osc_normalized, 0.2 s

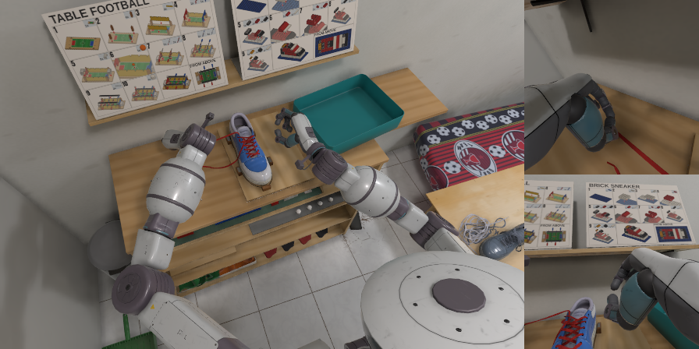R 861 -54 960, 71 45 -54, 70 -37 61, 1, tips 24 42 133, 27 74 135, 9 54 93. L 979 264 851, 29 -16 -94, -60 -80 -5, 0, tips 25 -49 134, 29 -65 136, 9 -56 78. Base. Camera 176 271 1826, 51 -20 -84, -37 -93 0

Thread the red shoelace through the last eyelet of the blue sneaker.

[0.000, 0.000, 0.000, 0.000, 0.000, 0.000, 0.97, 0.000, 0.000, 0.000, 0.000, 0.000, 0.000, 0.000, 0.000, 0.000, 0.065, -0.047, -0.145, 0.059, 0.084, 0.078, 1.00, 0.000, 0.000, 0.000, 0.000, 0.000, 0.000, 0.000, 0.000, 0.000, 0.000, 0.000, 0.000]
